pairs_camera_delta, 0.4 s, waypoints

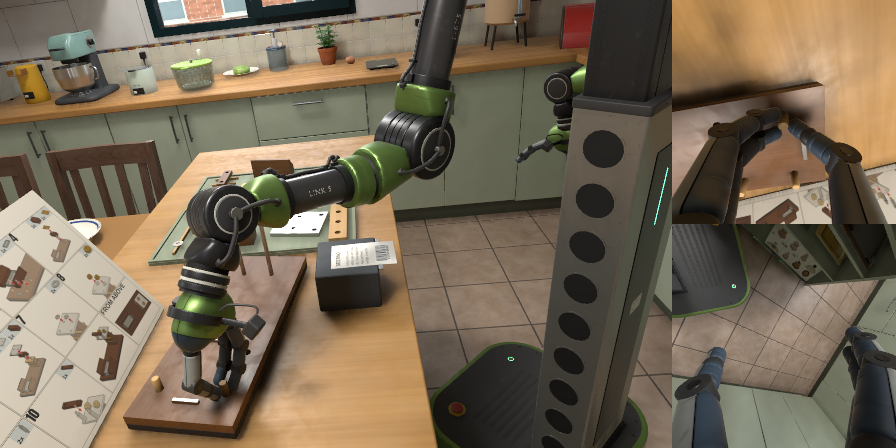R 549 -133 1238, -15 66 74, -59 -66 47, 126, tips 0 -75 146, 12 74 147, -12 74 147. L -158 218 642, 7 89 46, -43 44 -79, 6, tips 0 13 146, 12 -12 147, -12 -9 146. Base. Camera 1386, -11 -87 -47

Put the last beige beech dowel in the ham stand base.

R: position x=+0 y=+0 z=+0 index index_x=+0 index_y=+0 index_z=+0 middle middle_x=+0 middle_y=+0 middle_z=+0 | L: position x=-3 y=-61 z=-18 rotation rx=+0.2 ry=+1.3 rz=+0.7 grip=+15 thumb thumb_x=+0 thumb_y=+7 thumb_z=+0 index index_x=+0 index_y=-7 index_z=+0 middle middle_x=+0 middle_y=-9 middle_z=+0 | base forward=+0 left=+0 turn_left=+0.0
